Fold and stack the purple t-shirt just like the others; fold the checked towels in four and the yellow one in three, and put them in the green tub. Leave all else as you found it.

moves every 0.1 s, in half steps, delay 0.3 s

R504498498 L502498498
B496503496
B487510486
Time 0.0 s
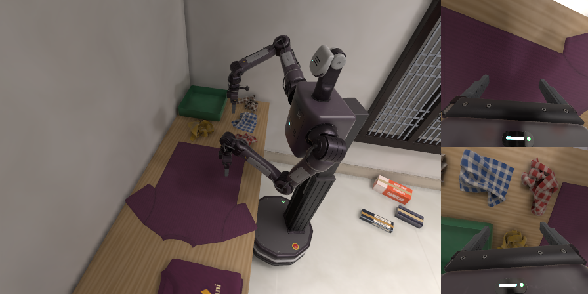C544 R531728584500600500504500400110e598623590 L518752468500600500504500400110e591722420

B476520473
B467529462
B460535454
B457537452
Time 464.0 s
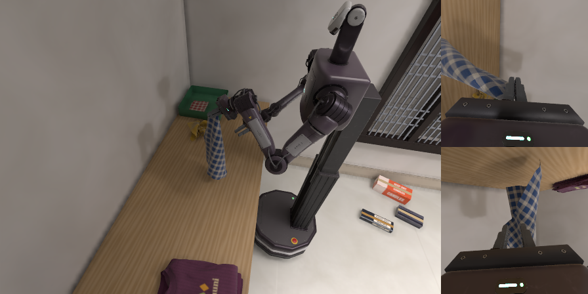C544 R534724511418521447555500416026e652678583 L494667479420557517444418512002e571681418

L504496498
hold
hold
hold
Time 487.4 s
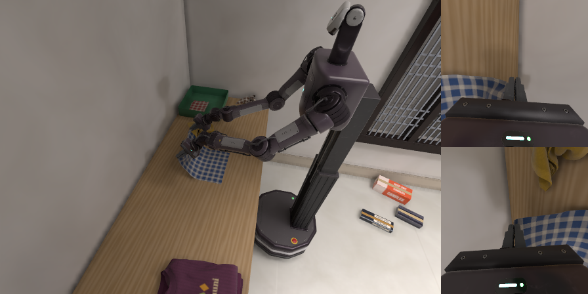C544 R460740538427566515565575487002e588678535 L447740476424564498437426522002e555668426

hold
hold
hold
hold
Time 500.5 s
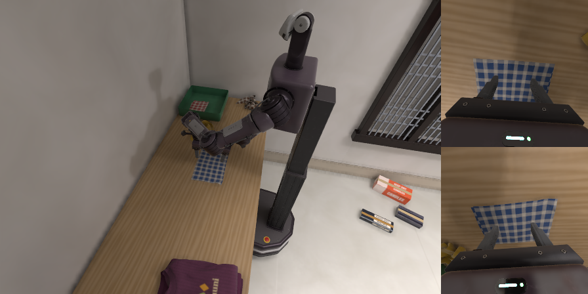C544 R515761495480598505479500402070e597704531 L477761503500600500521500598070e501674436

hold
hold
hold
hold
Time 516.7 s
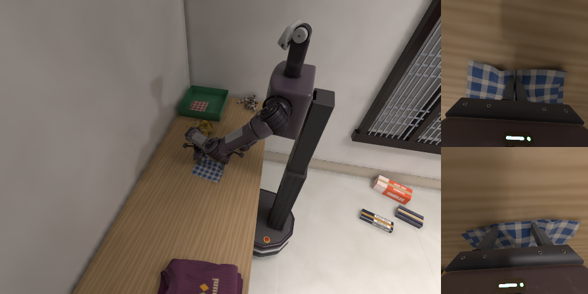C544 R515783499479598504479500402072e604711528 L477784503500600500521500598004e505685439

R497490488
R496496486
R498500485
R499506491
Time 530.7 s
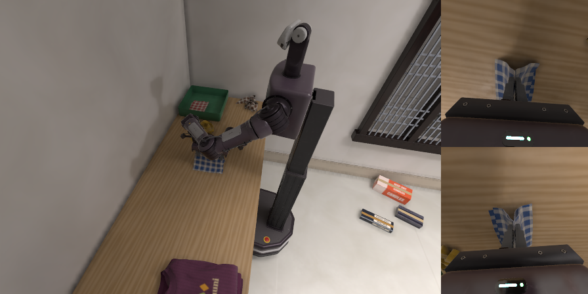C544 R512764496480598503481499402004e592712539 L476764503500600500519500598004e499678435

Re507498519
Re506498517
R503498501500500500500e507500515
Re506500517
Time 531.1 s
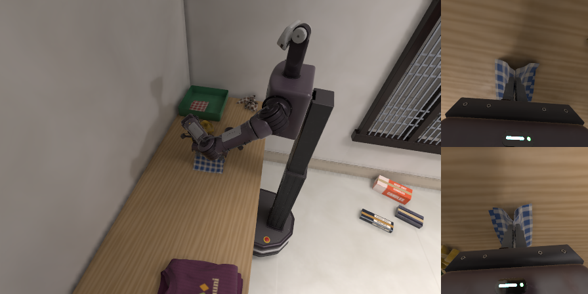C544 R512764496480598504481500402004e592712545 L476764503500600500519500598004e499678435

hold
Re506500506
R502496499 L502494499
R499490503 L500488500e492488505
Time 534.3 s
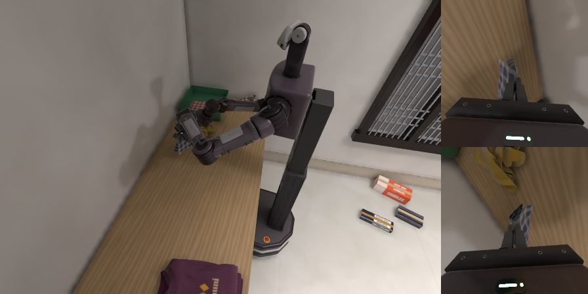C544 R468736539451586512571547448004e579707559 L447735509462588528429453552004e495666419

R433480540508474514500e457474525 L464480525507474515500
R431480541507474515500e453470527 L461480529505472516500
R428480543508474516500e453468523 L460480530505472516500
R428480543508476516500 L459480533505474516500
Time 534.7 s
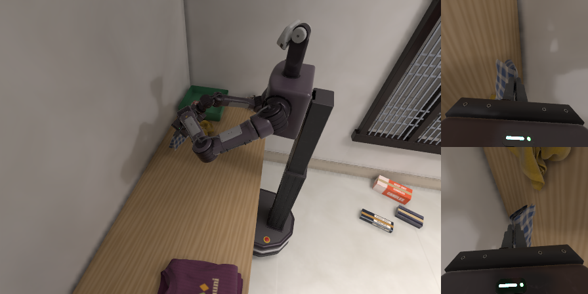C544 R453732548441581507575557467004e571703563 L438732515447582523425443533004e494668425

R425480542506476517500 L457480534504474518500
R424480541506476517500 L457480534503474520500
R429480537505478516500 L459482533501476516500
R436484530504482514500 L463484528501478513500
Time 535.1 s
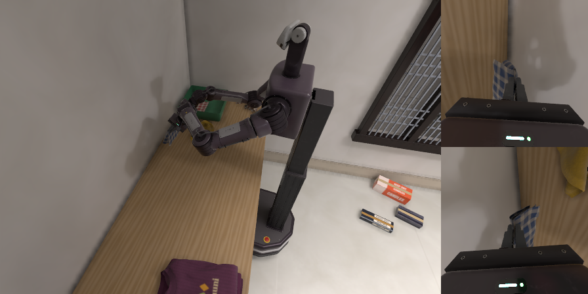C544 R436728558432573499572567485004e561695567 L429728522434574514427433515004e494668437

R454488521502488511500 L475486520502484511500
R474490511501492506500 L486490511501490509500
R489492505500496504500 L495492503
R500496500501498502500
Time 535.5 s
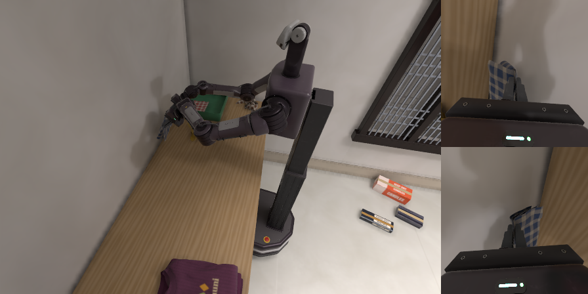C544 R420725566425565490566575498004e550685569 L419725529425566502434425502004e495666450

R503498498
hold
hold
L502498499
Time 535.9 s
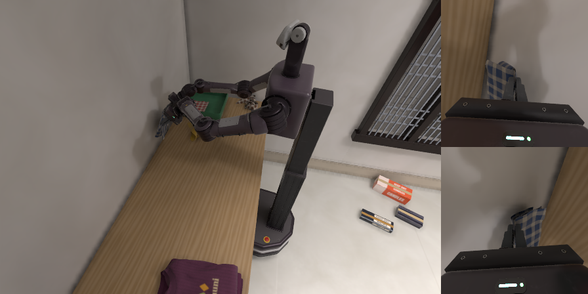C544 R418724567424564488564577500004e548683570 L418724530423564500436423500004e495666452

hold
R505496497
hold
R505498497
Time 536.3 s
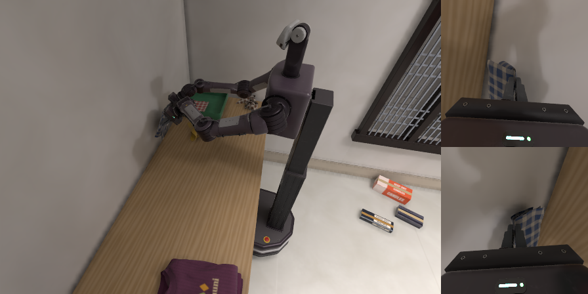C544 R418724567424564488564577500004e548683570 L418724530423564500436423500004e495666452

hold
hold
hold
hold
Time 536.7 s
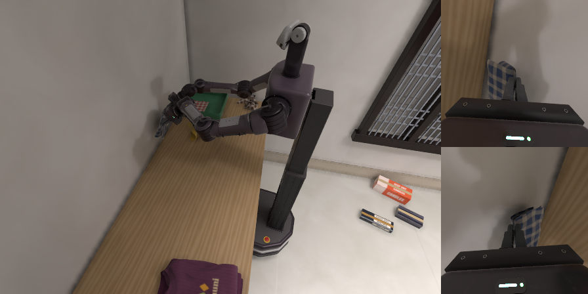C544 R418724567424564488564577500004e549683570 L418724530423564500436423500004e495666452

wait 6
B500499500
B502494498
B504484494
B507474490
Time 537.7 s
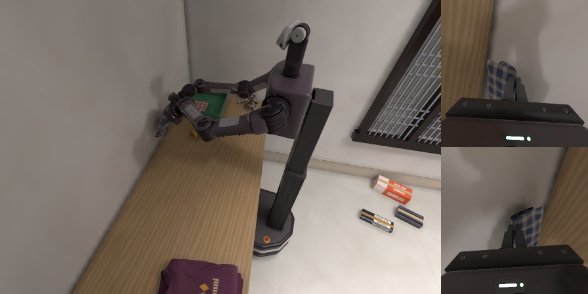C544 R418724567424564488564577500004e549683570 L418724530423564500436423500004e495666452

B509465486
B511458483
B512451481
B513446480
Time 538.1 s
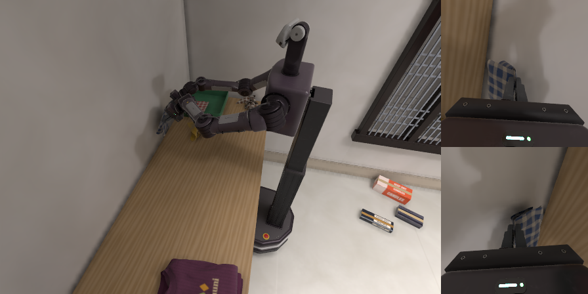C544 R421724582424564490564576498004e552683582 L420724545423564502436423502004e495666466

B514443478
B515441477
B515441477
B514442478
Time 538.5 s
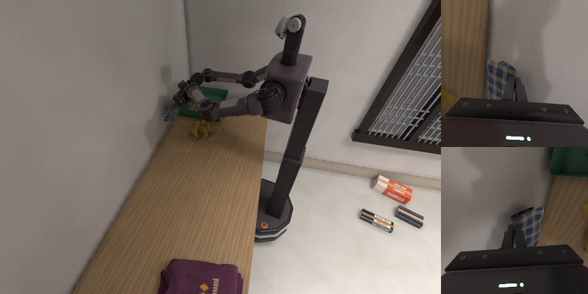C544 R431724617423564495564577494004e561683608 L427724581424564507436423506004e497666496

B514446479
B513450481
B511456483
B509464486
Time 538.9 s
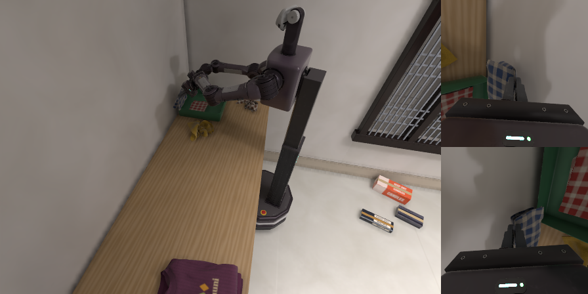C544 R444725656423564500563577489004e573683637 L438724620424564512437423511004e501666530

B507472489
R500496492 B505481492
B503491496
hold
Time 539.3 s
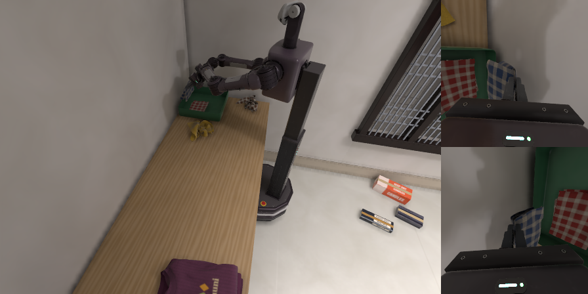C544 R454725680423564503563577487004e582683655 L446724644425564515437423513004e505666551

hold
hold
hold
hold
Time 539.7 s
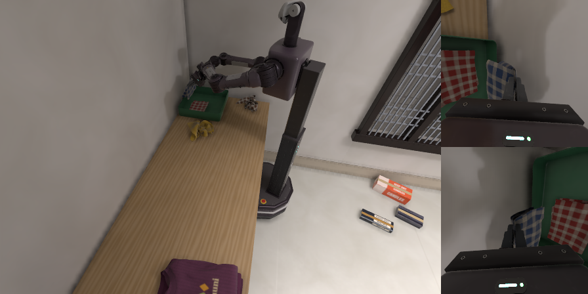C544 R455724682423564504563577487004e583683658 L447724647425564516437423514004e506666554

hold
hold
hold
hold
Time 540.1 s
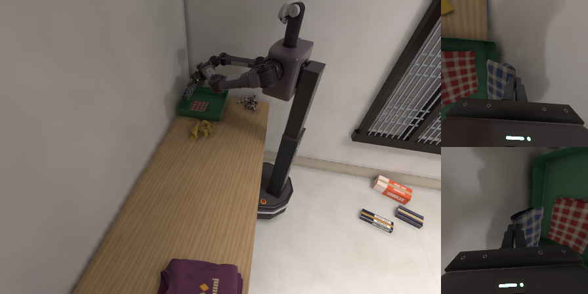C544 R455725683423564504563577486004e583683658 L447724647425564516437423514004e506666554

hold
R504502499 L503500497
R504512499e490506498 L503512497e503512509
R503528497e490524498 L503528497e503530509
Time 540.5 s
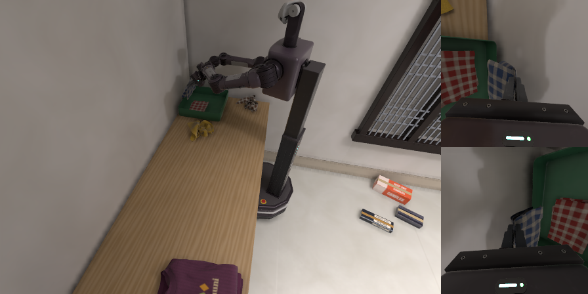C544 R455724682423564504563577486004e583683658 L447724647425564516437423514004e506666554

R503542497e490534498 L501542499e504542507
R501548499e490534498 L501550499e506542509
R501544499e490532498 L503546497e506540509
R503538497e490532498 L503538497e504538507
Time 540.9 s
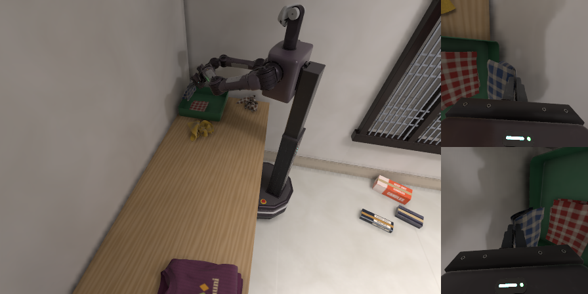C544 R455731683423564504563576486004e583689658 L447730647425564516437423514004e506672555

R503534497e490532498 L501534496e503538506
R503536497e490534498 L501536496e504540507
R503530497e492534500 L501530499e501538507
R504518499e493526501 L501518499e501530507
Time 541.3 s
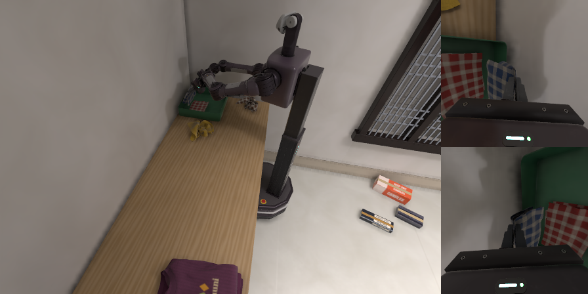C544 R455741683423564504563577486004e583698658 L447740647425564516437423514004e506681555

hold
hold
hold
hold
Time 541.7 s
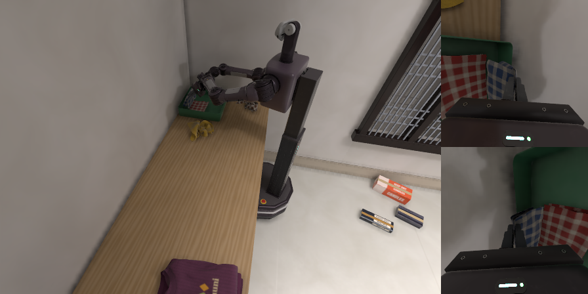C544 R455746683423564504563577486004e583705658 L447745647425564516437423514004e506687554

hold
hold
hold
hold
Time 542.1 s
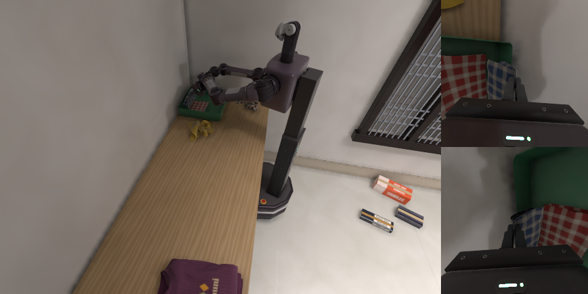C544 R455746683423564504563576486004e583704658 L447745647425564516437423514004e506687555

L503498497
R503498497
hold
hold
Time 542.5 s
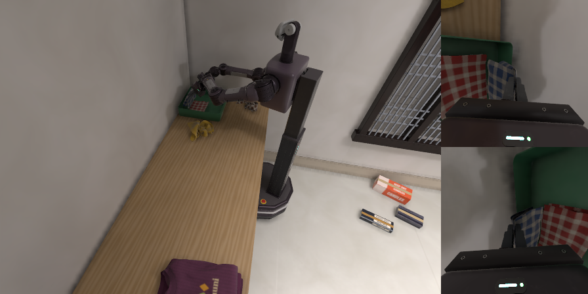C544 R455746683423564504563577486004e583704658 L447745647425564516437423514004e506687555

hold
hold
hold
hold
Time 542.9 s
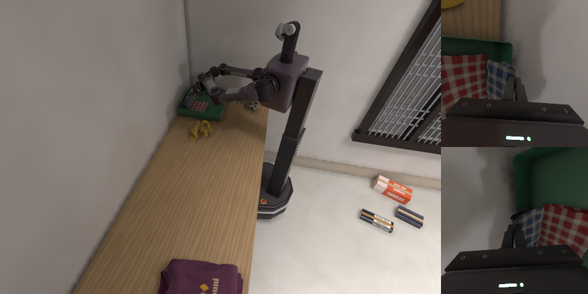C544 R455746683423564504563577486004e583704658 L447745647425564516437423514004e506687555

hold
hold
hold
hold
R497498497 L499500499
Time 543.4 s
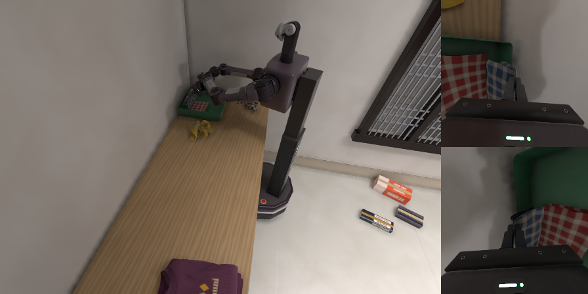C544 R455746683423564504563577486004e583704658 L447745647425564516437423514004e506687555

R492498497500502503500 L493504498501502501500
R484502498501502504500 L484506498501502504500
R479508498503500506500 L477508497501500504500
R476510498503498506500 L477510497501498504500
R479514498501498504500 L480514497503498506500
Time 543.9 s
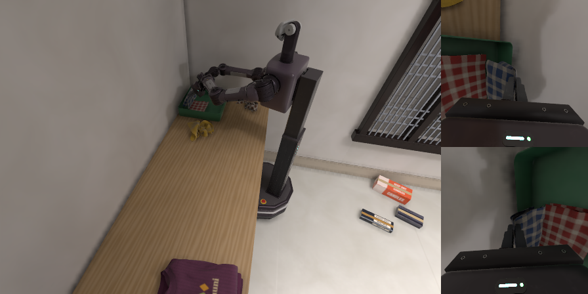C544 R453746683422563505562577486004e581703657 L446746647425563517438423514004e506687555

R487514498 L486516497
R496516496500500503500 L494516497
R506518494 L506518494
R517518495500500497500 L516520493499500499500
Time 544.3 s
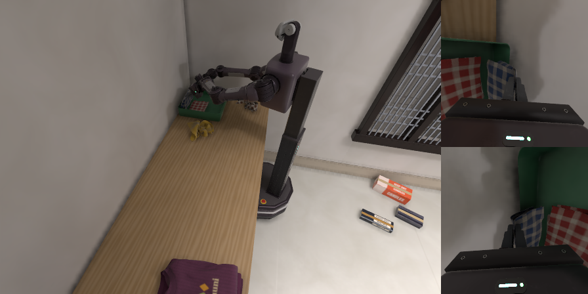C544 R448749683420560504560579488004e576698655 L440749647422561517441420512004e507687557

R526518495 L521520493499500496500
R530520493499500496500 L527520493499500496500
R531520492497500494500 L528522492499500496500
R531518492500500494500 L531522492500500494500
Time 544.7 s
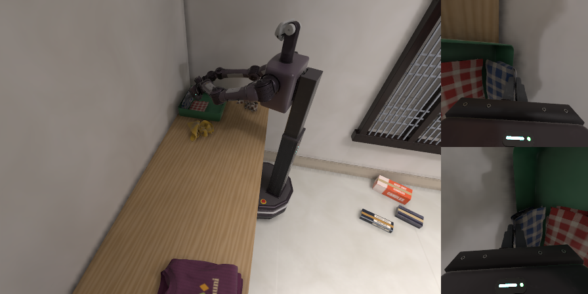C544 R449754682421561504560579488004e577700654 L442754647423561516440421513004e508689557

R534520489500500494500 L533520491500500494500
R537520489499500496500 L535520491497500494500
R537520492499500496500 L535520491497500494500
R535520491499500496500 L534518492500500494500
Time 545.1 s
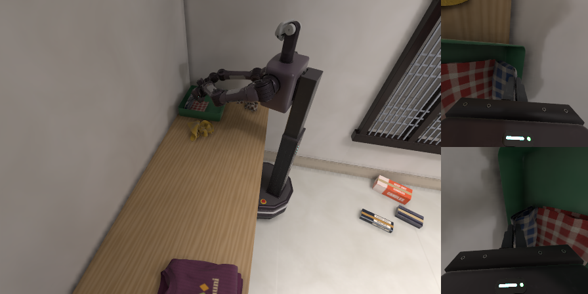C544 R455759681423564504563576487004e582706655 L448759646425565516437424513004e509691555

R534520492499500496500 L533520491
R531520492499500496500 L530522491499500496500
R530520493499500496500 L528520492499500496500
R528520492500500497500 L530520493500500497500
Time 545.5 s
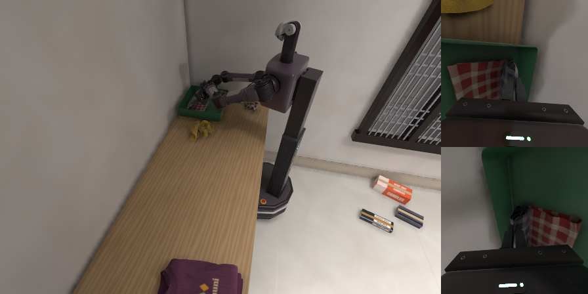C544 R462764679426567503566574486004e589711656 L455764644428568515434427514004e509695553

R528520492501500496500 L528522492500500497500
R528520492 L527520490500500497500
R528520492500502497500 L528520492500500497500
R526520492500502497500 L527520493500500497500
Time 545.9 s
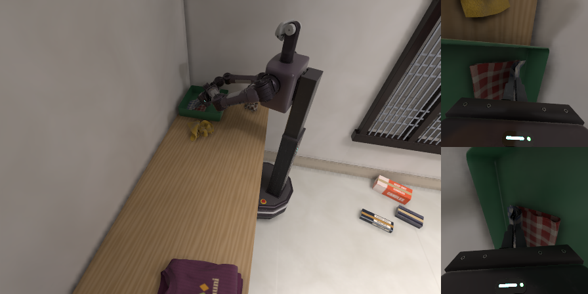C544 R469769678428569503568572486004e594714656 L461769643430570515432428515004e511697552

R521518493500500497500 L523516495500500497500
R520514495 L518514493
R514508495 L513510496499500499500
R509504497501500499500 L507504496
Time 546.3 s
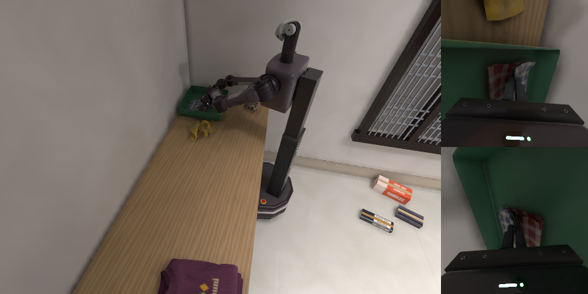C544 R474774677430571504570570485004e599717656 L467774641431571515430430515004e512700551

L504500499
hold
hold
hold
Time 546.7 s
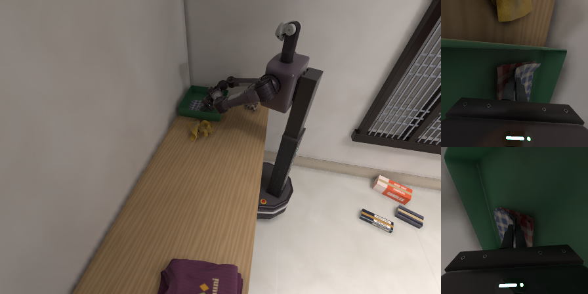C544 R477776676430572504571569486004e600718656 L469776641432572514430431515004e513701552

L501498496
R503498497500500500510 L501498496500500500511
hold
R503496497500500500518 L501496499500500500519
R503494497 L503494497
